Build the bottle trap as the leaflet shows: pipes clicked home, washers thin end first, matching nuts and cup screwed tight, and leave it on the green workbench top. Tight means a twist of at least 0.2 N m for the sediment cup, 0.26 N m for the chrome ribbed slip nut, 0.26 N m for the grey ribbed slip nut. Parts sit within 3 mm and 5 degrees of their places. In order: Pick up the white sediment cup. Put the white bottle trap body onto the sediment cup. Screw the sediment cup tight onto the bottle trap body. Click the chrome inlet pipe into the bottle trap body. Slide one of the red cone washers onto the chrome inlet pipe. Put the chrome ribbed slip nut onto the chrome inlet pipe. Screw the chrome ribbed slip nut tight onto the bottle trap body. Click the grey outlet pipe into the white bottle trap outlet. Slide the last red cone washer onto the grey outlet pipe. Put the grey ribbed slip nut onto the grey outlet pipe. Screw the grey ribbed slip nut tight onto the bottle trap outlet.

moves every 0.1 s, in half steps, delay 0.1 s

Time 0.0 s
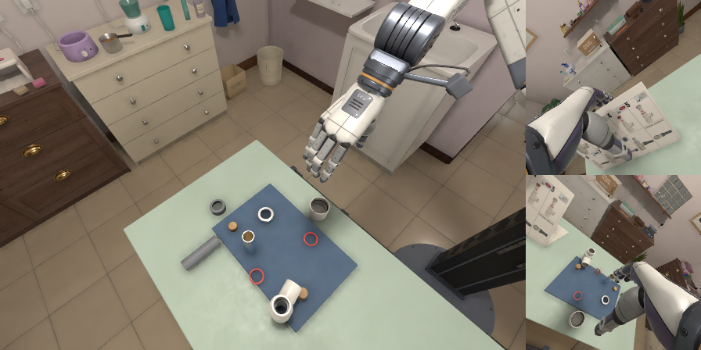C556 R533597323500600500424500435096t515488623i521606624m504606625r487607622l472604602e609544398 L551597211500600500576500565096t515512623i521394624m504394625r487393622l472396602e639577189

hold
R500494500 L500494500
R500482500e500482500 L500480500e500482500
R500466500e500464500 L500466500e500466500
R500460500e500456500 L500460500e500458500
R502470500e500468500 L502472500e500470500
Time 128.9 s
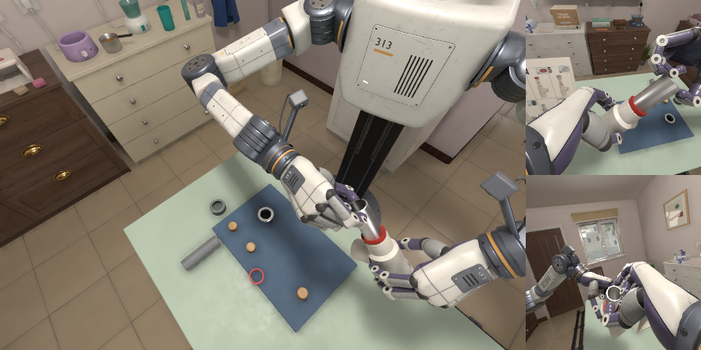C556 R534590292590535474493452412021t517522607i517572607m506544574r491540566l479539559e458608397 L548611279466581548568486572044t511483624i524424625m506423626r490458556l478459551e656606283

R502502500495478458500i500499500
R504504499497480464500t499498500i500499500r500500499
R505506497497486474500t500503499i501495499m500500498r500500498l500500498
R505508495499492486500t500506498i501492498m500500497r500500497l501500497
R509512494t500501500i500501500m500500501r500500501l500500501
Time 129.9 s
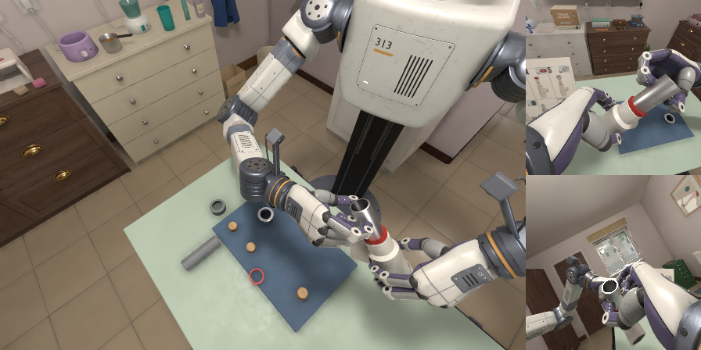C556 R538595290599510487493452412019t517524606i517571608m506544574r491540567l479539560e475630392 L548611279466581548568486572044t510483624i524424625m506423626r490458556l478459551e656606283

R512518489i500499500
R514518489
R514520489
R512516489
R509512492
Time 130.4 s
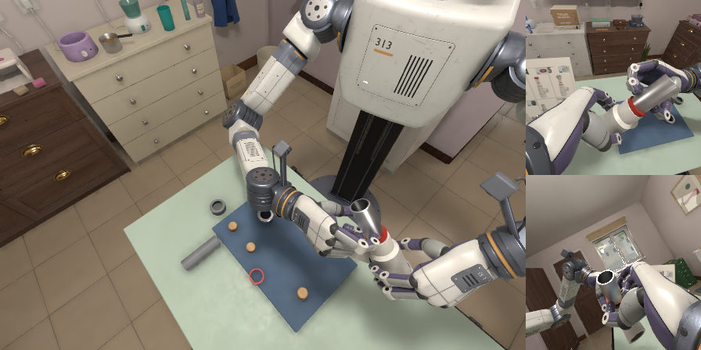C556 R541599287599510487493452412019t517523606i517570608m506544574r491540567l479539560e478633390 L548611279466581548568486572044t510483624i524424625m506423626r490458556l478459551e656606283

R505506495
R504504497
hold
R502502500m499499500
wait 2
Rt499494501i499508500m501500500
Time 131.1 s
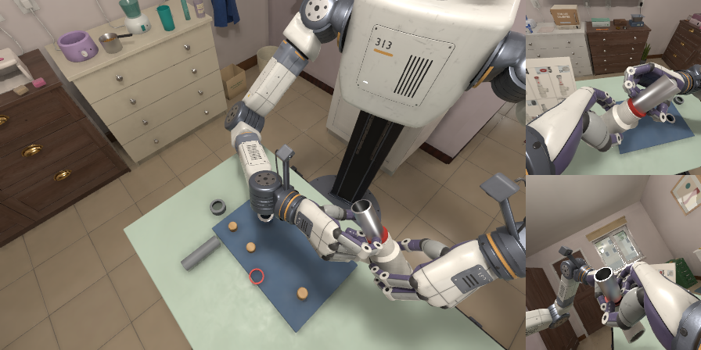C556 R542600286599510487493452412018t517523606i517570608m506543574r491540567l479539560e479633389 L548611279466581548568486572044t510483624i524424625m506422626r490458556l478459551e656606283

Rt497490502i498510500m501501500
Rt496489501i498511499
Ri499503500
R496500501t500498499i500499500
R478498503t502502499
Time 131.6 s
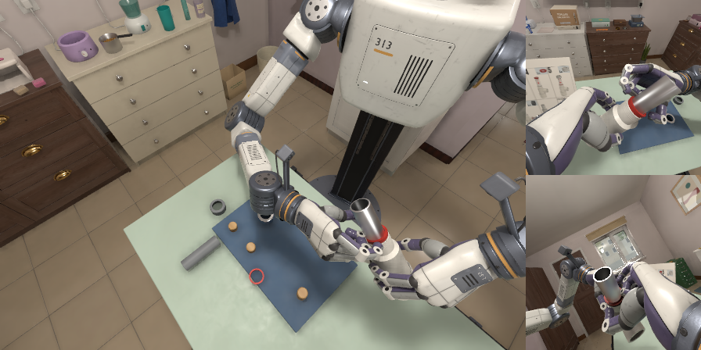C556 R542600286599510487493452412035t514513608i516580607m506544574r491540567l479539560e479633389 L548611279466581548568486572044t510483624i524424625m506422626r490458556l478459551e656606283

R457498507
R434500516502502508500e467480525
R418510529506502519500e447464540
R420532547513502540500e425440561
R430556564518504557500e416420575
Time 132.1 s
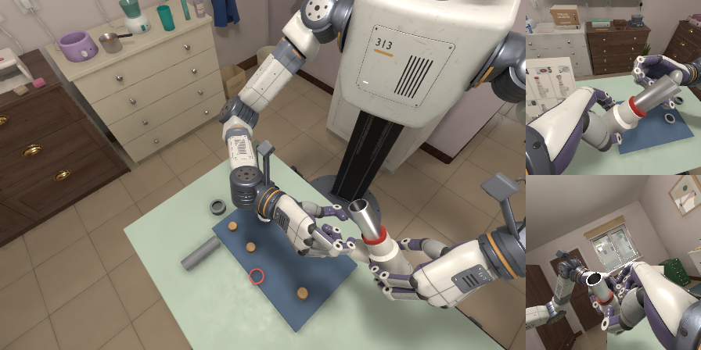C556 R530601289598516486495454412031t516515607i516579607m506544574r491540567l479539560e473630394 L548611279466581548568486572044t511483624i524424625m506423626r490458556l478459551e656606282

R440568572523504569500
R442574575523506573500
R444576573522508573500
R446576573520510574500
R448576572520510574500
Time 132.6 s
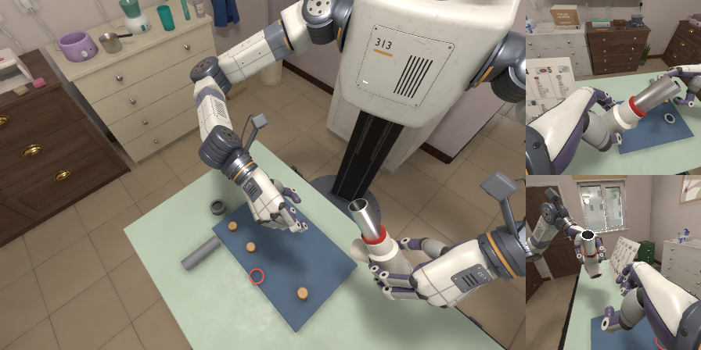C556 R511622308568573490512475404031t516515607i516578607m506544574r491540567l479539560e454605416 L548611279466581548568486572044t511483624i524424625m506423626r490458556l478459551e656606282

R448578574518512576500
R448580572518512574500
R451582568515512570500
R462584551510510555500
R475584536506506540500
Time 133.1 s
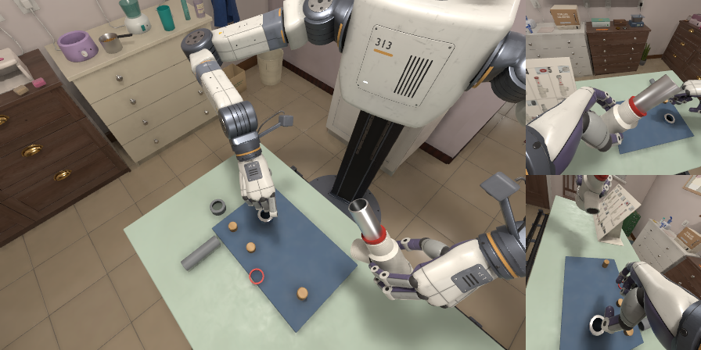C556 R496643326513599498511497401031t516515607i516578607m506544574r491540567l479539560e452598427 L548611279466581548568486572044t511483624i524424625m506423626r490458556l478459551e656606282

R487578517504502520500
R497566505502500508500
R500550500
R500534500
R500518500
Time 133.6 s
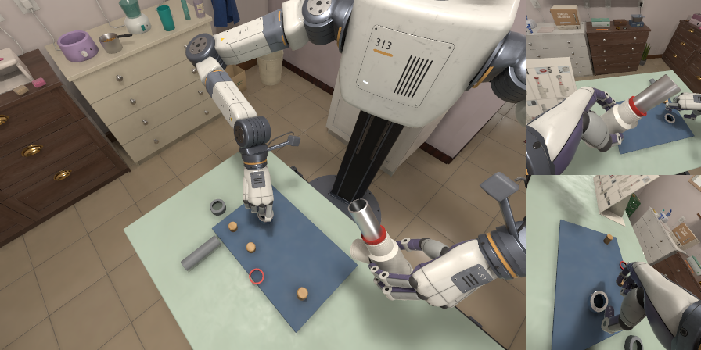C556 R494659330500600500509500400031t516515607i516578607m506544574r491540567l479539560e453603427 L548611279466581548568486572044t511483624i524424625m506423626r490458556l478459551e656606282

hold
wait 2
Rt500500501i500501502m500500501
Rt502495509i501508511m499501514
Rt502487515i503518516m498511534
Rt500478514i503523513m499542547
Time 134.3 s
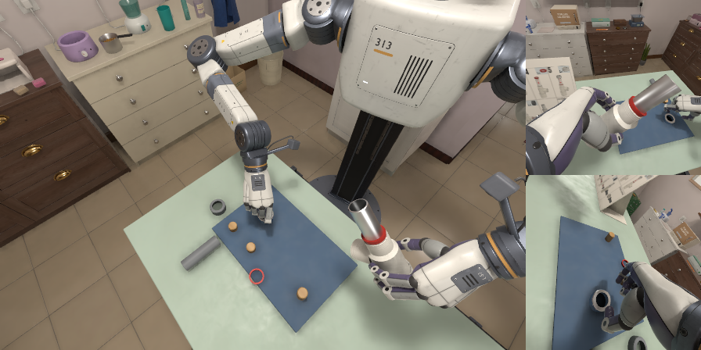C556 R493661329500600500509500400033t516514610i516581611m506543577r491540567l479539560e454604427 L548611279466581548568486572044t511483624i524424625m506423626r490458556l478459551e656606282

Rt497478507i506514506m501555535
Rt501485502i506505502m502549517
Rt499494500i504503500m502527502
Rm500511500
Rt498500500
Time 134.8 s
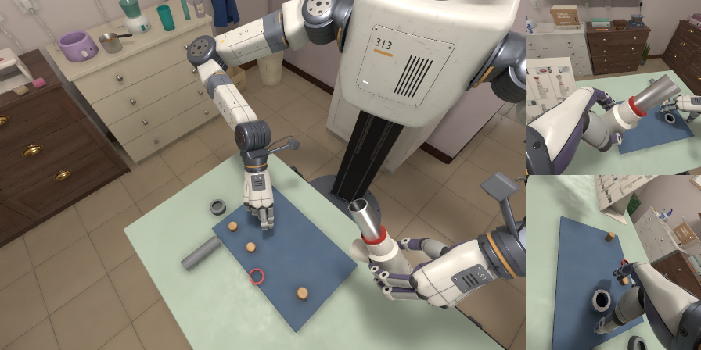C556 R494661329500600500509500400096t516488623i523605625m507604626r491540567l479539560e454604427 L548611279466581548568486572044t511483624i524424625m506423626r490458556l478459551e656606282

Rt499501500i500499500m500499500
R500506502t500511501i500488501m500488500
R500516502t500512501i500487501e500498498
R500524500t500513501i500488500m500489500
R500526500t500506501i500499500m500498500r500500499
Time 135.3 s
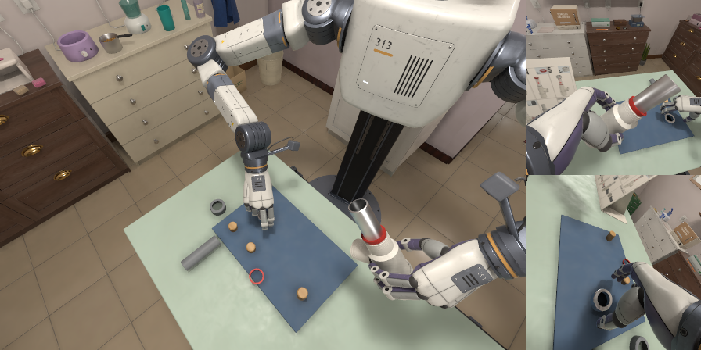C556 R494664330500600500509500400078t515500624i523592625m506594625r491540567l479539560e454604427 L548611279466581548568486572044t511483624i524424625m506423626r490458556l478459551e656606282

R500528500t500520500i500492500m500491499r500500497l500500498
R500528500t500507500i500497500m500497500r500500499l500500499
R500526500t501517499i500490500m500491499r499500498l500500498
R498524500t500491499i501502500m500501500r499500502l500500501
R498518502
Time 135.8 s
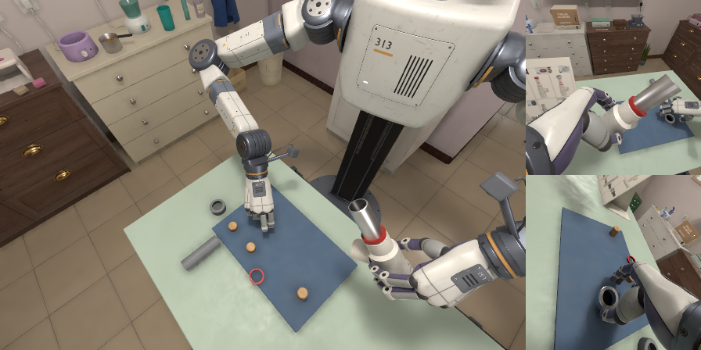C556 R493671330500600500509500400054t516516625i523584626m506586625r490540564l479539558e455607427 L548611279466581548568486572044t511483624i524424625m506423626r490458556l478459551e656606282

R500508500i500505500
hold
Rt500502500i499500500m500499500 Lt508460487
Rt500514500i500489499m500488500
hold
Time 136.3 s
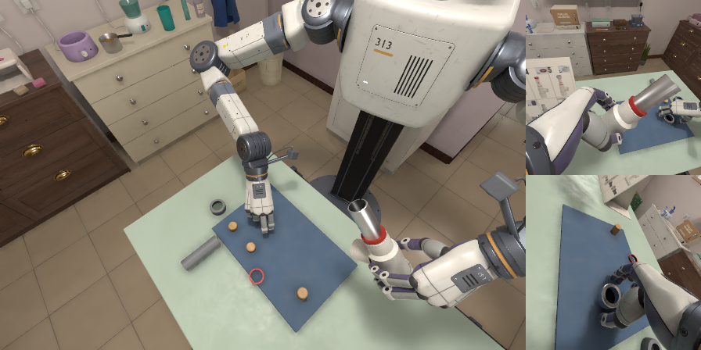C556 R493672330500600500509500400063t515508624i523587626m506586625r490540566l478539559e455607427 L548611279466581548568486572044t512483624i524424625m506423626r490458556l478459551e656606282

Rt500512500i500489500m500488500
Rt500510500i500488500m500488500
Rt500497500i500489500m500501500
Rt500506499i500498500m500497499r500500499
Rt502524495i499494499m500492497r500500497l501500498
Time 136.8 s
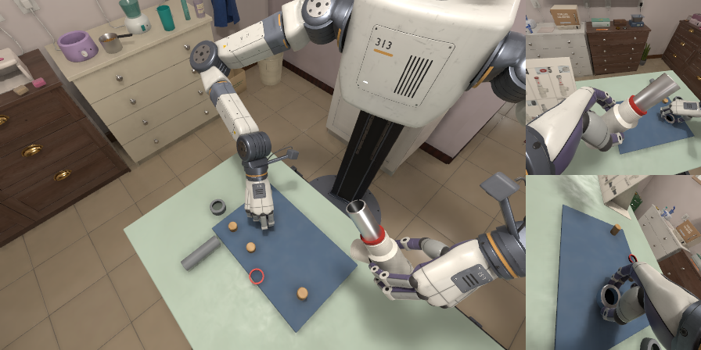C556 R494671330500600500509500400045t515515624i524573626m506576625r490540566l478539559e455607427 L548611279466581548568486572044t513483624i524424625m506423626r490458556l478459551e656606282

Rt504539488i498488497m500483495 Lt505460487i499520496m499520494
Rt504539487i498483496m499482494r500500497l501500497
Rt504539486i498479495m499479493r500500497
Rm499478493l501500497
Rr500500497
Rl500500498
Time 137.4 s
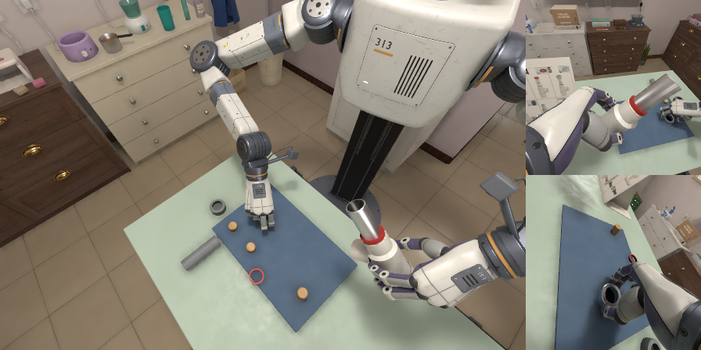C556 R493671330500600500509500400040t516520624i524575626m505575625r490540562l479539555e455607427 L548611279466581548568486572044t512483624i525424626m505423626r490458556l478459551e656606282

R500496500r500501497l500500498
R500482500
R500462500t503539486r500501497l500501498
R504438497498496498500 Lt504460487
R509422492492490493500
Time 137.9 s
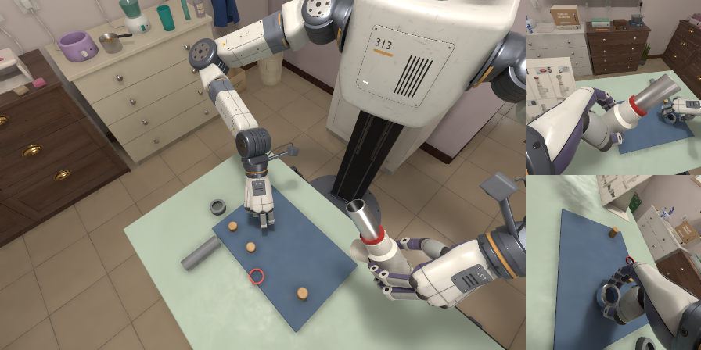C556 R494665329500600499510499400040t516520624i524575626m505575625r490541557l478540552e454605427 L548611279466581548568486572044t512483624i525424626m505423626r490458556l478459551e656606282

R516406480485476485500r500501499l500501499
R522396471479462478500
R527390464474454475500
R530386459470452474500r500501499l500501500
R530386459464452475500
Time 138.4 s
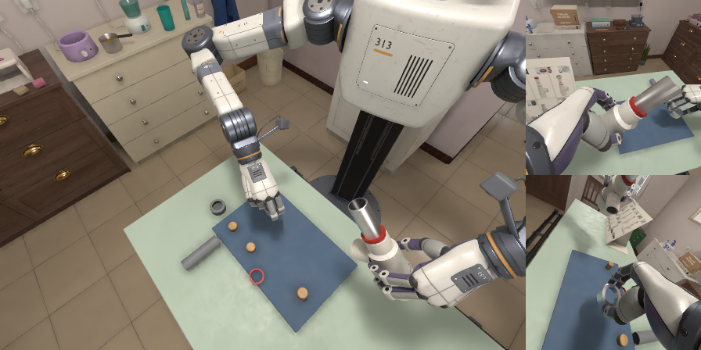C556 R499642323517598486534481408040t516520624i524575626m505574625r490542556l478541551e452597428 L548611279466581548568486572044t510483624i525425626m505422626r490458556l478459551e656606282

R532386458460454476500
R533390460459454478500
R532388458457454478500
R532388458455456481500
R532392458454460483500e517534425
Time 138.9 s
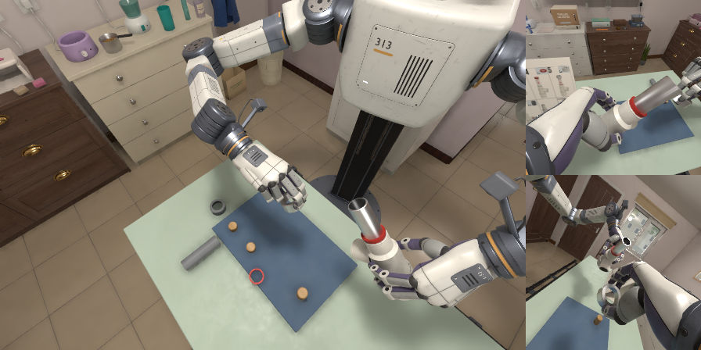C556 R509609311547581465560442445040t516520624i524575626m505574625r490543556l478542551e453603416 L548611279466581548568486572044t510483624i525425626m505422626r490458556l478459551e656606282

R531400463454464487500e519528425
R529406465455468489500e522526422 Lt507460486i497519495
R528416468459474490500e525524425
R526432470465478491500e526516429
R529452471472482494500e526512437 L498498502499494496500
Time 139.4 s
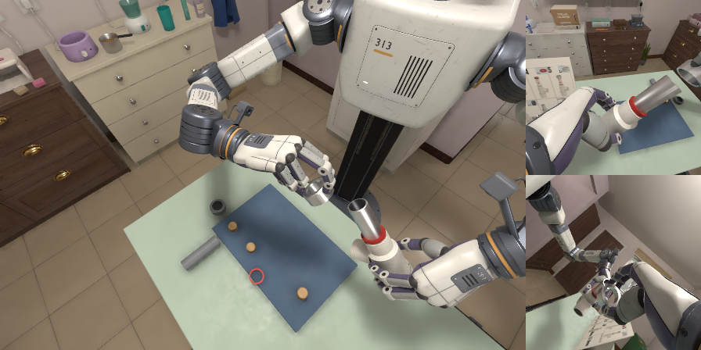C556 R516588302563562454563424484040t516520624i524575626m505574625r490543556l478542551e457608401 L548611279466581548568486572044t510483624i525424626m505423626r490458556l478459551e655606282

R529474473481488496500e522510450 L498496502499488494500
R526490478489494496500e516508468 L499496504499488494500
R518502486e511508483 L500496502499490496500
R511504494e506504491
R505502497500500500500t502539486i497479494m501480493e503502495 L500498502498498498500
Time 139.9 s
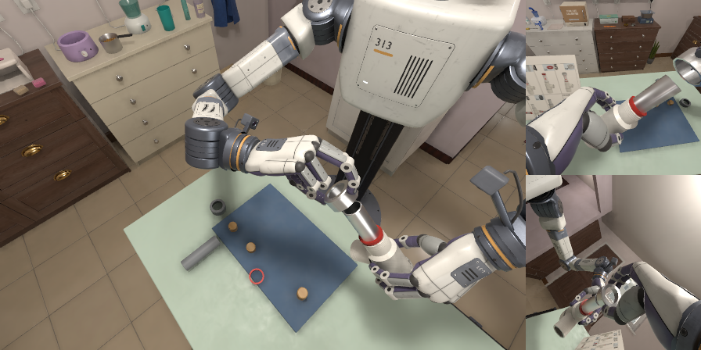C556 R523583297569554452561421498040t516520624i524575626m505574625r490543556l478542551e462610390 L548610279465583544561484578044t511483624i525424626m505422626r490458556l478459551e654605282

Re502500498
hold
hold
hold
R500502500498500500500
R502506500498500498500
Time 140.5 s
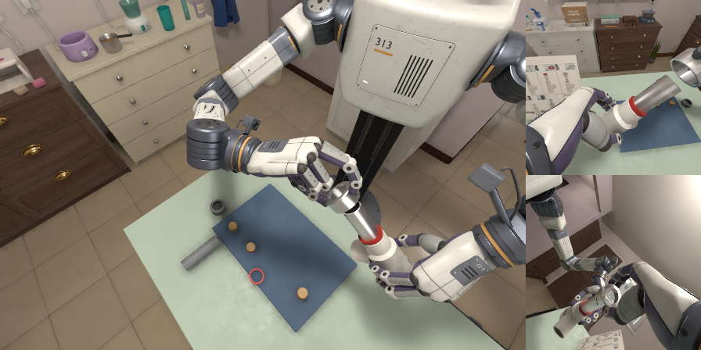C556 R523583297569554452561421498040t514519624i524574625m506575625r490543556l478542551e463610389 L548610279466583543561485578044t511483624i525424626m505423626r490458556l478459551e654605281

R504510501497502496500
R506512501497502496500
R506510499
R505508497
R507510494
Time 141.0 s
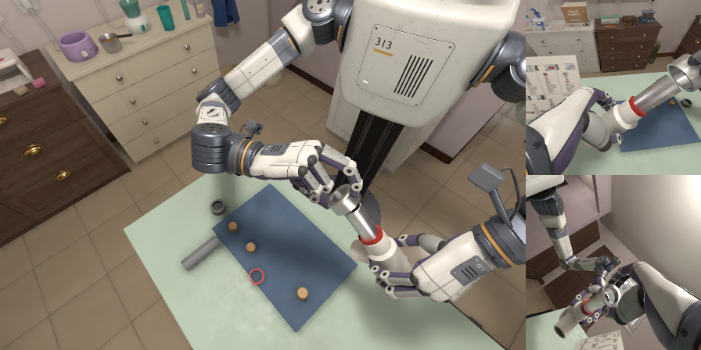C556 R524585296569552450560420499040t514519624i524574625m506575625r490543556l478542551e464613390 L548610279466583543561485578044t511483624i525424626m505423626r490458556l478459551e654605281

R507510494
R507508494
R507508494
R507508496
R507508496
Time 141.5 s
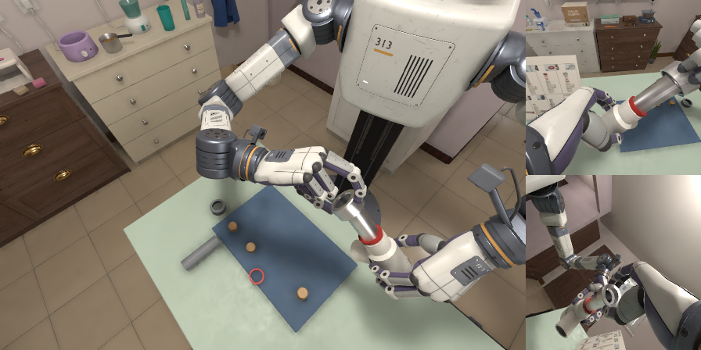C556 R526587295569552450560420499040t514519624i524574625m506575625r490543556l478542551e465614389 L548610279466583543561485578044t511483624i525424626m505423626r490458556l478459551e654605281

R509508494
R509508494t505539486
R507506494
R505502497
R505498497
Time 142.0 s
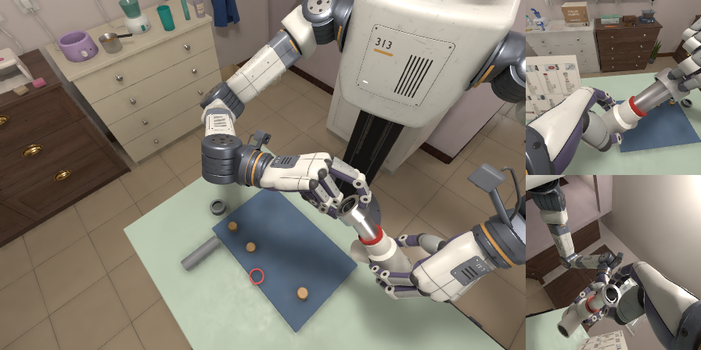C556 R528589294569552450560420499040t515519624i524574625m506575625r490543556l478542551e466615388 L548610279466583543561485578044t511483624i525424626m505423626r490458556l478459551e654605281

R505494497500500502500
R504494497503500505500
R504496497506500509500
R504498497509500512500e485466495
R504500497509500514500
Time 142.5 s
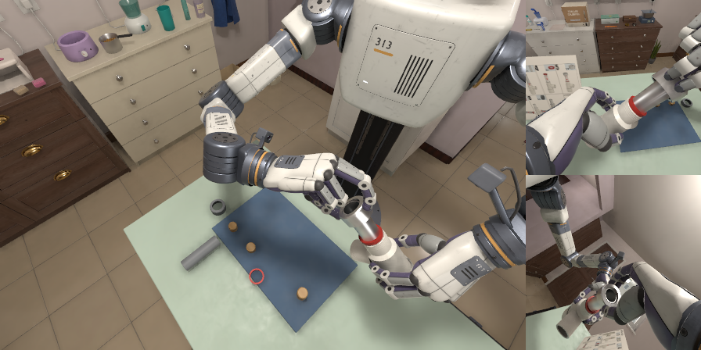C556 R529588293567556451563422498040t516519624i524574625m506574625r490543556l478542551e465613386 L548610279466583543561485578044t511483624i525424626m505423626r490458556l478459551e654605281

R502500498509500514500
R504504497509500512500
R505506497508500511500
R507508496506500507500
R507510496503500505500
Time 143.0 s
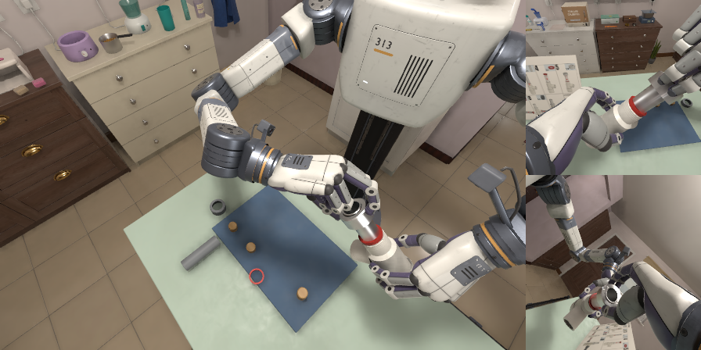C556 R530590292560567456571431492040t516519624i524574625m506574625r490543556l478542551e463605384 L548610279466583543561485578044t511483624i525424626m505423626r490458556l478459551e654605281

R507510494
R505508495
R507508494
R507508496
R507508496
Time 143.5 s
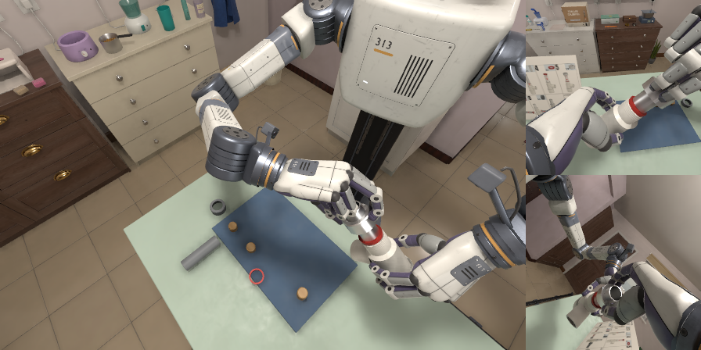C556 R531592291559568457573432491040t516519624i524574625m506574625r490543556l478542551e463605383 L548610279466583543561485578044t511483624i525424626m505423626r490458556l478459551e654605281

R507508496
R507510494
R507510494
R507508494
R509508496
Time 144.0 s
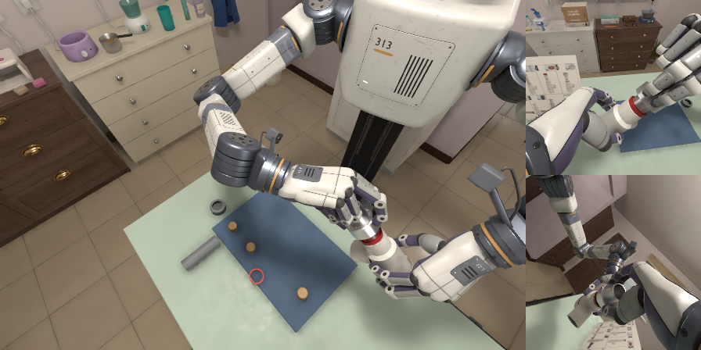C556 R533594290559568457573432491040t516519624i524574625m506574625r490543556l478542551e464607382 L548610279466583543561485578044t511483624i525424626m505423626r490458556l478459551e654605281

R507508496
R507508496
R507508494
R507508494
R507508494
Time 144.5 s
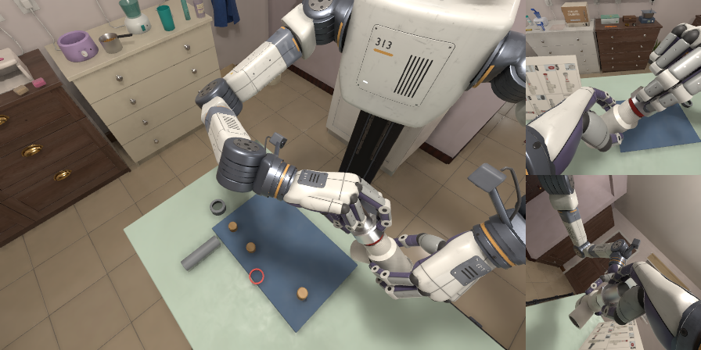C556 R535596289559568457573432491040t516519624i524574625m506574625r490543556l478542551e466608381 L548610279466583543561485578044t511483624i525424626m505423626r490458556l478459551e654605281

R507508494
R507508494
R507508494
R507510494
R507508496 L498498500
